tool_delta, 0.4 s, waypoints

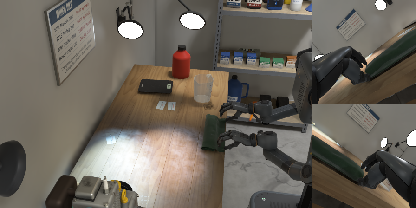R 380 1089 1600, -65 74 14, -72 -67 17, 31, tips 17 23 123, 26 70 124, 6 70 124, -15 70 121. L 331 1087 1350, -66 74 13, 73 67 -15, 30, tips 17 -23 124, 26 -70 125, 6 -70 125, -15 -70 121. Base. Camera 1126, 0 53 85, 100 1 0

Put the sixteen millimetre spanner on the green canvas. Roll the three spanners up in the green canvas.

R502517480511499500519t500490500i501509500m500510500r499510500 L503483481490500500520t500510500i501490500m500490500r499490500 B500500500
